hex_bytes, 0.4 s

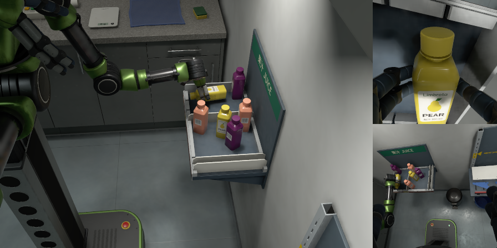R -233 386 590, 61 75 26, 20 17 -97, 126, tips 0 -75 146, 12 74 147, -12 74 147. L 77 1109 1239, 25 96 13, -20 -8 98, 45, tips 0 30 144, 12 -32 146, -12 -31 147. Base. Camera 2090, 0 73 69, 100 0 0

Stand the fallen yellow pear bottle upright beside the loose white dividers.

800800800800800800000800800800800800800800800800AC06B96529BB7AB4D7C37800800800800800800800800800800800800
